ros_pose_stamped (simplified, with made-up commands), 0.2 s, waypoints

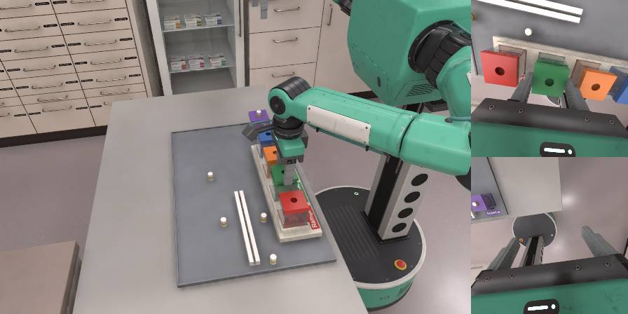R 416 -268 317, 0 0 -100, 0 -100 0, 110. L 490 295 116, 0 0 -100, -3 -100 0, 55. Base. Camera 709 896 716, -12 -74 -66, -98 19 -3
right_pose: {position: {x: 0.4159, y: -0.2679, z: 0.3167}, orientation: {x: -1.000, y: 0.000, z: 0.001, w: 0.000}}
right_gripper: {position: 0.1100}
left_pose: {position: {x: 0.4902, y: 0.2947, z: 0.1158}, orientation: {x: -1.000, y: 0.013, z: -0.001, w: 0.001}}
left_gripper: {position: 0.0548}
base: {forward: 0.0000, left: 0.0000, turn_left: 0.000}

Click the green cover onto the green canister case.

right_pose: {position: {x: 0.4158, y: -0.2682, z: 0.3164}, orientation: {x: -1.000, y: 0.000, z: 0.001, w: 0.000}}
left_pose: {position: {x: 0.4902, y: 0.2947, z: 0.1078}, orientation: {x: -1.000, y: 0.017, z: 0.001, w: -0.002}}
left_gripper: {position: 0.0439}
base: {forward: 0.0000, left: -0.0001, turn_left: 0.000}
